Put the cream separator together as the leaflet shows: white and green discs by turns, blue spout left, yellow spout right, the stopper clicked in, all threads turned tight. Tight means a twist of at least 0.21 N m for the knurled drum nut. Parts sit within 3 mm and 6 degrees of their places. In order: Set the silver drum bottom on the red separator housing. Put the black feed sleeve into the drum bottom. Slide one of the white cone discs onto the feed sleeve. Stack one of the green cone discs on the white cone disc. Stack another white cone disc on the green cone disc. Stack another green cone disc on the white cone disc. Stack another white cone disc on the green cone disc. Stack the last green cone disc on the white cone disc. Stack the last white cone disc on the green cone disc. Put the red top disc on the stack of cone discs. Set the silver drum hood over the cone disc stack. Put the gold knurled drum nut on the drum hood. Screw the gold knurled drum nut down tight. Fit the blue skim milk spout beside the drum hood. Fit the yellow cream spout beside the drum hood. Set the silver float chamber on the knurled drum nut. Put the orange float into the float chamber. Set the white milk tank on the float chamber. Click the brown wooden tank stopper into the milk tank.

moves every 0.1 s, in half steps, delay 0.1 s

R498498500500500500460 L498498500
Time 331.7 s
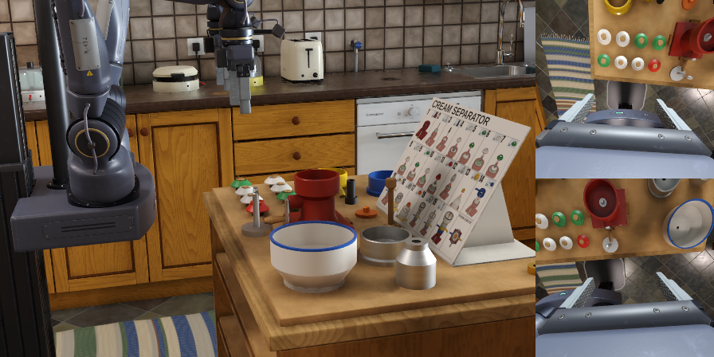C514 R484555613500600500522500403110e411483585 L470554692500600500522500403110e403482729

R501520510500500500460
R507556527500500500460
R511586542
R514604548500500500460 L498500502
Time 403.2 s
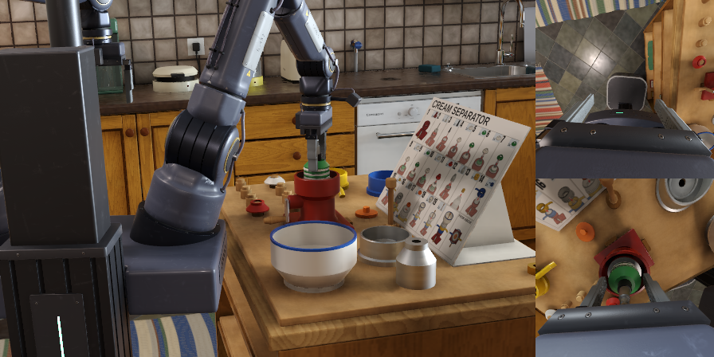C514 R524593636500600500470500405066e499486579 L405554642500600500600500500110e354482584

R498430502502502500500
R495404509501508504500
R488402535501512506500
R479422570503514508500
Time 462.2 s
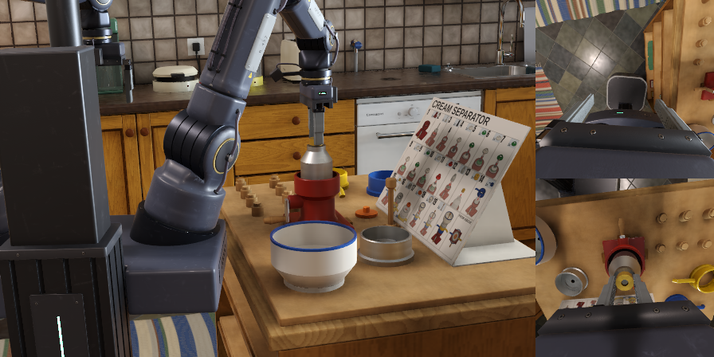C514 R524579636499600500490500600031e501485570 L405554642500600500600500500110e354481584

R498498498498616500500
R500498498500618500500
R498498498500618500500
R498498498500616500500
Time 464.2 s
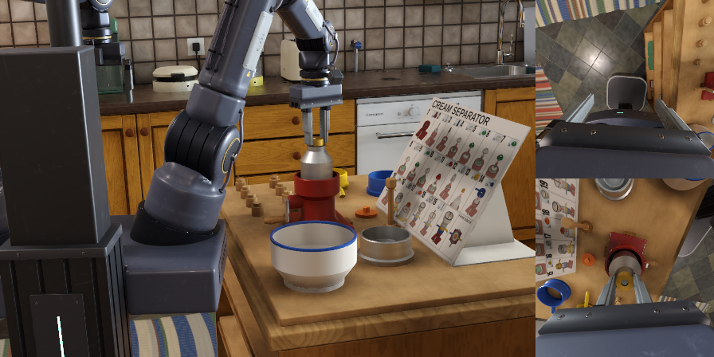C514 R524580636499600500409500459031e499484571 L405554642500600500600500500110e354481584

R498498498500568500500
R498498498500524500500
hold
hold
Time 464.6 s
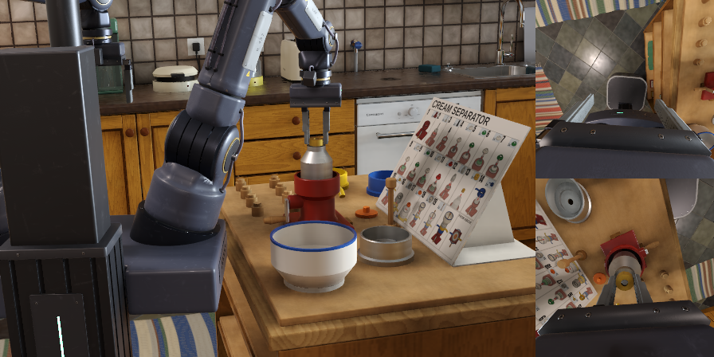C514 R524580636499600500401499512030e499484572 L405554642500600500600500500110e354481584

R498498498500500500511
hold
hold
hold
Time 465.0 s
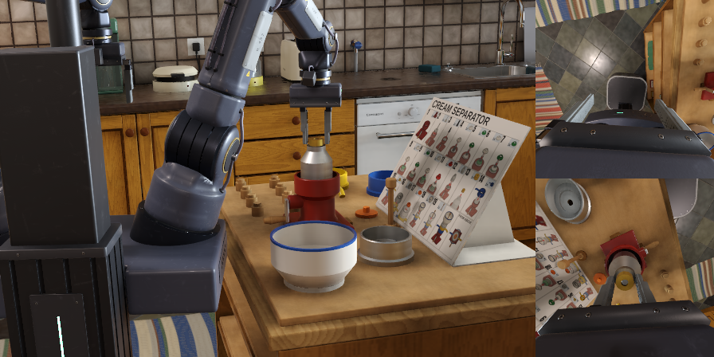C514 R524580636499600500401499512041e499484572 L405554642500600500600500500110e354481584

R498498500500492500500
R498498500500450500500
R498500498500408500500
R498500498500386500500
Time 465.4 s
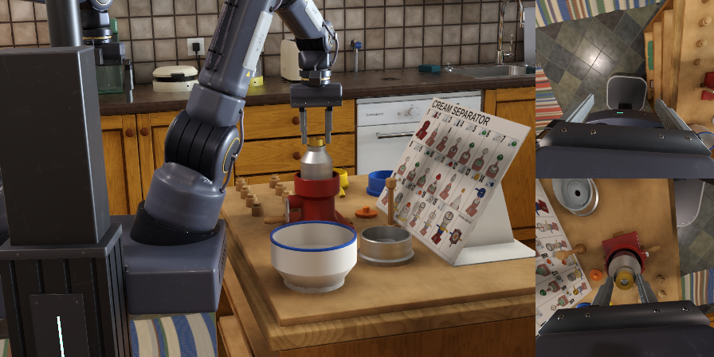C514 R524580636500600500403499476041e499484572 L405554642500600500600500500110e354481584

R498498498502386500500
R500498498502382500500
R498498498500382500500
R498498498500384500500
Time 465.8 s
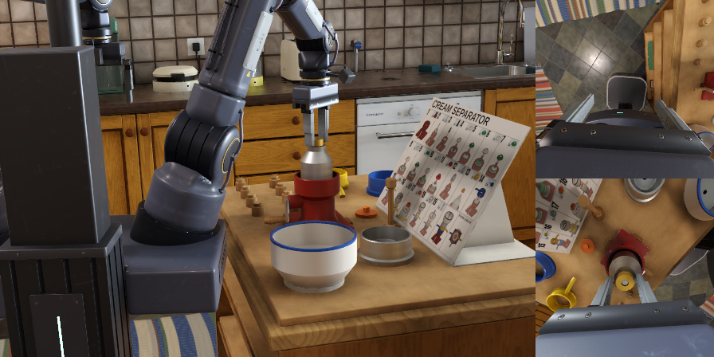C514 R524580636500600500456500410041e499484571 L405554642500600500600500500110e354481584

R500498498500384500500
R498498498500384500500
R498498498500382500500
R498498498500384500500
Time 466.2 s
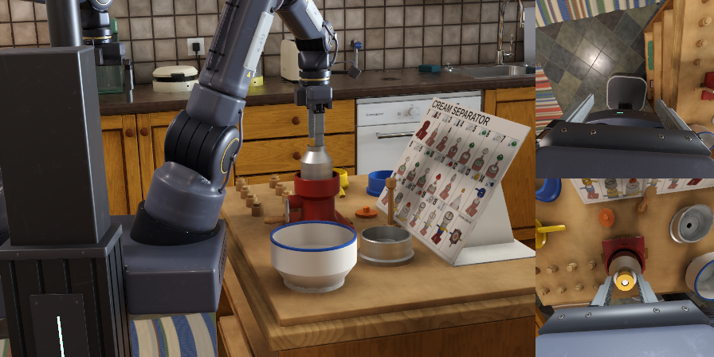C514 R524580636500600500539500408041e500484571 L405554642500600500600500500110e354481584

R498498498500390500483
R498498498500430500500
hold
hold
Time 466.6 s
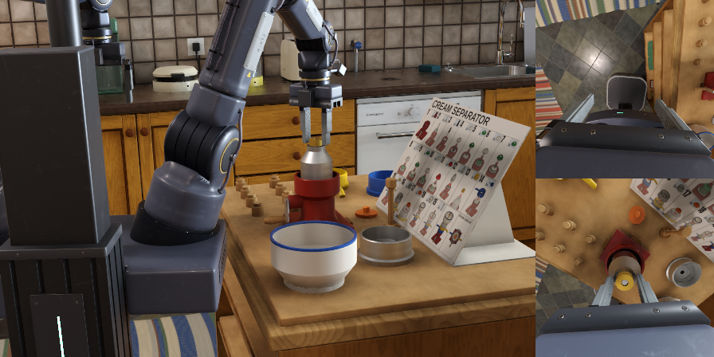C514 R524580636500600500581500441036e500484571 L405554642500600500600500500110e354481584

R498498498500500500500
hold
R498498498500508500500
R498498498500548500492
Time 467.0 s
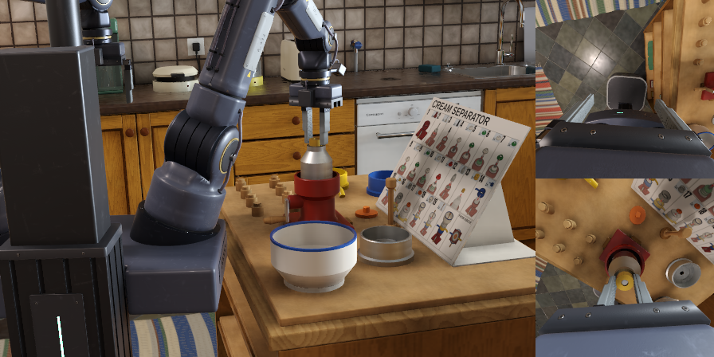C514 R524580636500600500579500439030e500484571 L405554642500600500600500500110e354481584

R498498498500592500500
R498498500500612500500
R498498498500616500504
R498498498500618500500
